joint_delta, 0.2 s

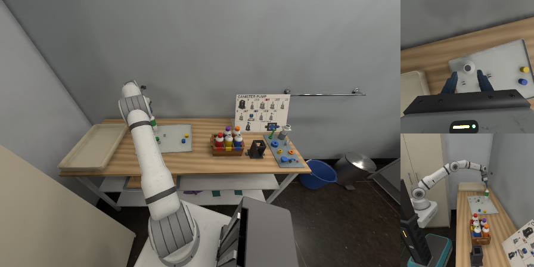R joints 46 56 50 -13 59 39, 568 -593 207, 5 -33 -94, -98 -18 1, 46. Torso joints 534. Base. Head -72 43. Camera -51 71 750, 22 -70 -68, -95 -31 0

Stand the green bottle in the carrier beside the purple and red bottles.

R502510497498492501500 B500500500
